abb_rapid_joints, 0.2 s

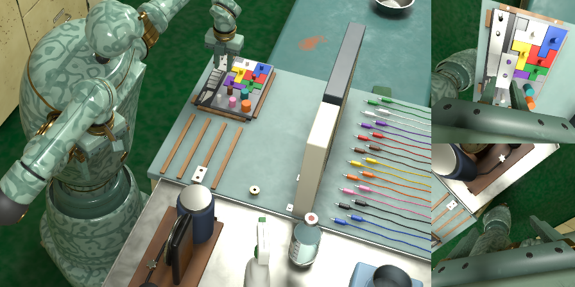R joints 169 67 -98 122 -109 162 -163, 296 -299 267, 0 0 -100, -37 -93 0, 110. L joints 140 74 -102 134 -110 121 -70, 375 296 98, 1 -1 -100, 100 1 1, 29. Torso joints 193. Base. Camera 829 -1051 1359, -22 62 -75, 93 35 2
T_ROB_R: MoveAbsJ [169.4,67.0,-97.5,121.9,-109.4,161.5,-163.1], vmax, fine, tool0;
T_ROB_R: g_MoveTo 110.0;
T_ROB_L: MoveAbsJ [140.4,73.6,-101.9,133.9,-109.5,121.4,-70.4], vmax, fine, tool0;
T_ROB_L: g_MoveTo 28.7;
Set_torso [193.2];
Set_base [0.0,0.0,0.0];

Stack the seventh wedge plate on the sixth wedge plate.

T_ROB_R: MoveAbsJ [169.4,67.0,-97.6,121.9,-109.5,161.6,-163.2], vmax, fine, tool0;
T_ROB_L: MoveAbsJ [145.4,85.3,-104.3,134.9,-118.9,133.6,-87.1], vmax, fine, tool0;
T_ROB_L: g_MoveTo 0.0;
